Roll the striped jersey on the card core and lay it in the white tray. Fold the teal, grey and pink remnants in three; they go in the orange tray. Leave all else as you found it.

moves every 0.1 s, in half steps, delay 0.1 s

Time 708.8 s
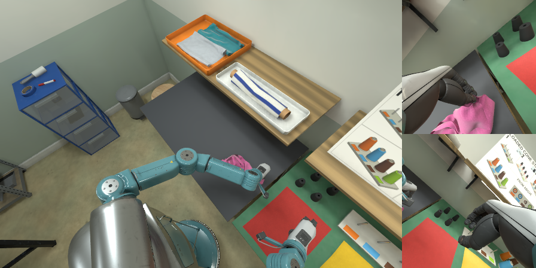C560 R561698260521597516577474558029t515525624i521569626m504569625e539666166 L545748324503600503435504424000t513459625i522450625m503451626e457690325

hold
hold
hold
hold
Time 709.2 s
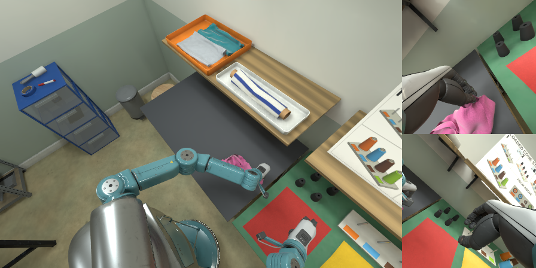C560 R561698260521597516577474558029t515525624i521569626m504569625e539666166 L545749324502600503435504424000t513459625i522451625m503451626e458690325

hold
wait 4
L496490501500502500500
L490478503502502498500
L483466506503502496500
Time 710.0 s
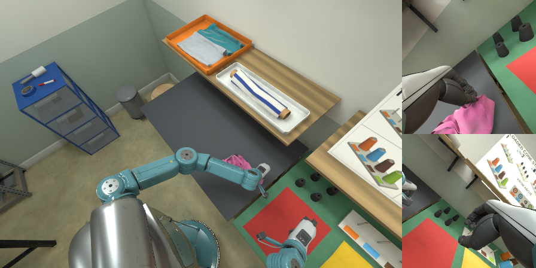C560 R561698260521597516577474558029t515525624i521569626m504569625e539666166 L544746324503600504434505425000t513459625i522451625m503451626e457689327

L479458507503502496500
L477448509504504497500
L475442509504504497500e478474541
L473442508504504497500e479470539
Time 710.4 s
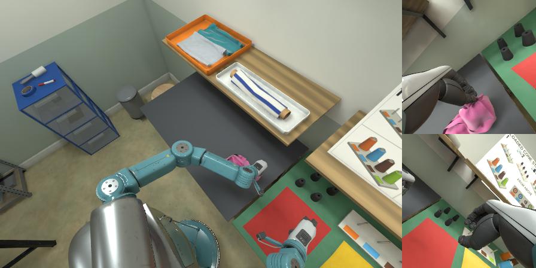C560 R561698260521597516577474558029t515525624i521569626m504569625e539666166 L539736326506600506432509427000t513459625i522451625m503451626e452685335

L470442510504504497500
L470442510504504497500
L468442510505504495500
L468444510505504495500
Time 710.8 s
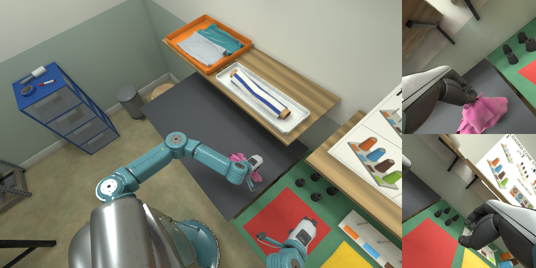C560 R561698260521597516577474558029t515525624i521569626m504569625e539666166 L533723328510599510430514430000t513459625i522451625m503451626e447680343

L468442512505502495500
L468442512506502497500
L468444510506504497500e476468527
L470442510505504495500
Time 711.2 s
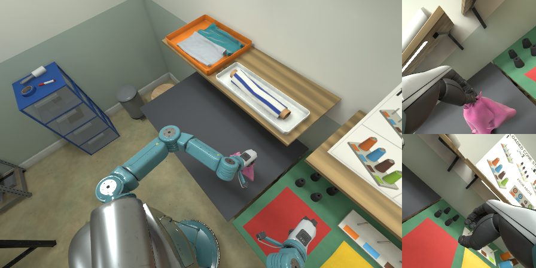C560 R561698260521597516577474558029t515525624i521569626m504569625e539666166 L526711331514598514429520432000t513459625i522451625m503451626e441675349

L470442512505504495500
L470442512504504497500
L470442510504504497500
L470442510505504495500
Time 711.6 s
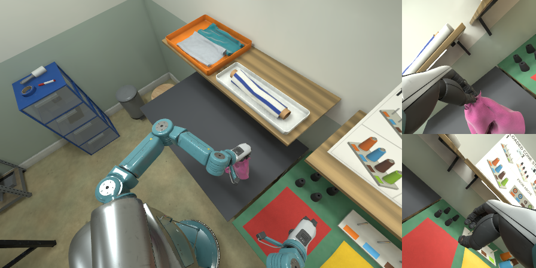C560 R561698260521597516577474558029t515525624i521569626m504569625e539666166 L520699333519597517428525435000t513459625i522451625m503451626e435670353

L470442510505504495500
L470442512504504497500e472468516
L470442510504504497500e472466516
L470442510505504495500
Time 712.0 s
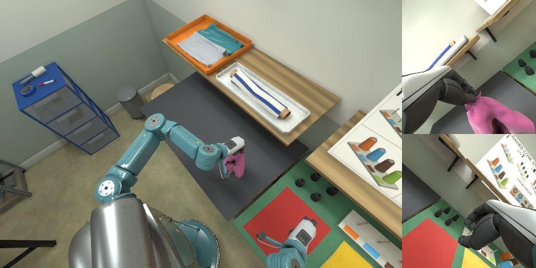C560 R561698260521597516577474558029t515525624i521569626m504569625e539666166 L514686335523595519427530438000t513459625i522451625m503451626e429663357

L472442510504504497500
L475438509503504496500
L477440507503504496500
L479438507503504496500
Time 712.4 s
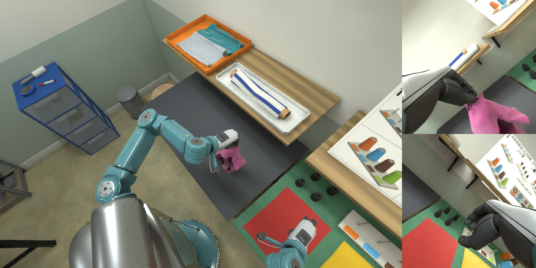C560 R561698260521597516577474558029t515525624i521569626m504569625e539666166 L508673337527594521427534441000t513459625i522451625m503451626e424658359

L481438508503504496500
L485442506503504496500e484468502
L487448504
L490458503502502498500
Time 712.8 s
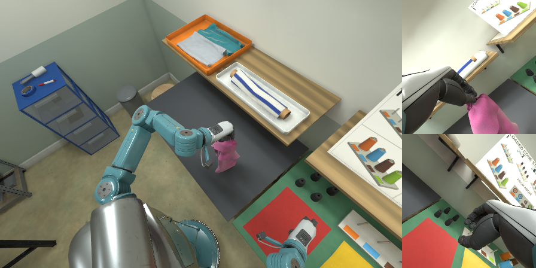C560 R561698260521597516577474558029t515525624i521569626m504569625e539665166 L505661338529593522426537444000t513459625i522451625m503451626e421652359

L494472503
L497484504
hold
hold
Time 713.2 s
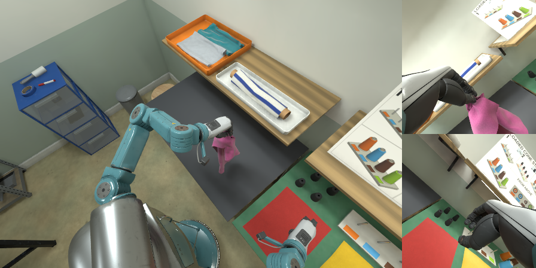C560 R561698260521597516577474558029t515525624i521569626m504569625e539666166 L504657339530593522426537444000t513459625i522451625m503451626e421651359

hold
hold
hold
hold
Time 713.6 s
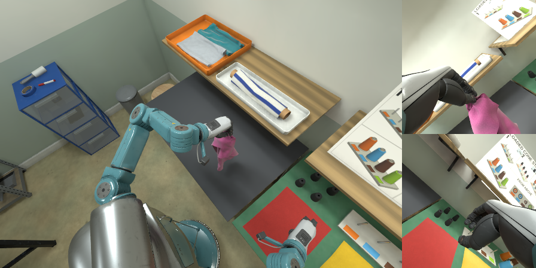C560 R561698261521597516577474558029t515525624i521569626m504569625e539666166 L504657339530593522426537444000t513459625i522451625m503451626e421651359

hold
hold
hold
hold
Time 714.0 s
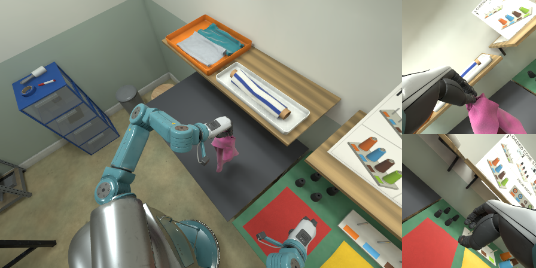C560 R561698261521597516577474558029t515525624i521569626m504569625e539666166 L504657339530593522426537444000t513459625i522451625m503451626e421651359

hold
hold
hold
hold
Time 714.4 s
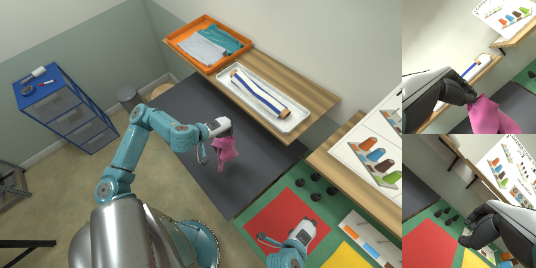C560 R561698261521597516577474558029t515525624i521569626m504569625e539666166 L504657339530593522426537444000t513459625i522451625m503451626e421651359

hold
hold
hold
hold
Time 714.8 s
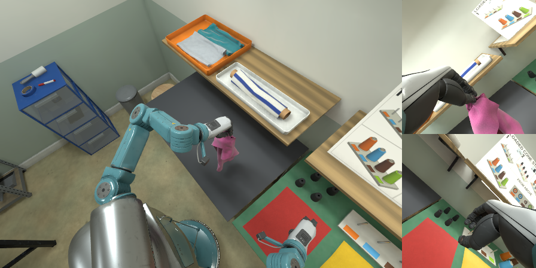C560 R561698260521597516577474558029t515525624i521569626m504569625e539666166 L504657339530593522426537444000t513459625i522451625m503451626e421651359

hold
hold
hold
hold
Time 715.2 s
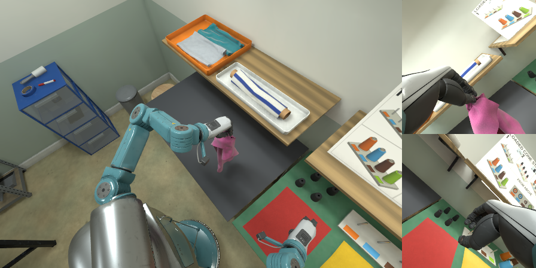C560 R561698260521597516577474558029t515525624i521569626m504569625e539666166 L504657339530593522426537444000t513459625i522451625m503451626e421651359

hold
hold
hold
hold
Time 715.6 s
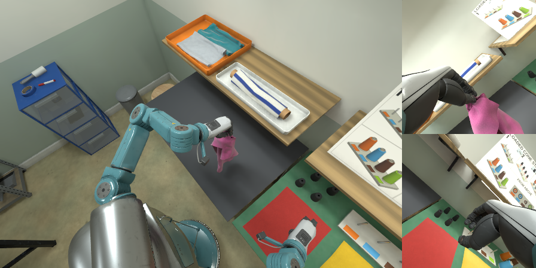C560 R561698260521597516577474558029t515525624i521569626m504569625e539666166 L504657339530593522426537444000t513459625i522451625m503451626e421651359

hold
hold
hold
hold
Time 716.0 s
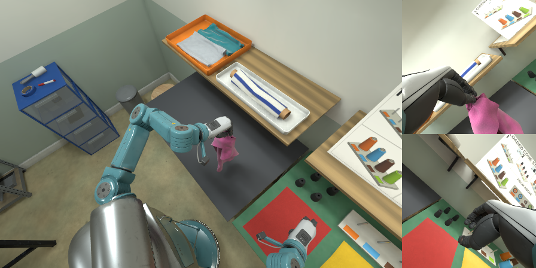C560 R561698260521597516577474558029t515525624i521569626m504569625e539666166 L504657339530593522426537444000t513459625i522451625m503451626e421651359

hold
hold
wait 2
B500506500
B500517500
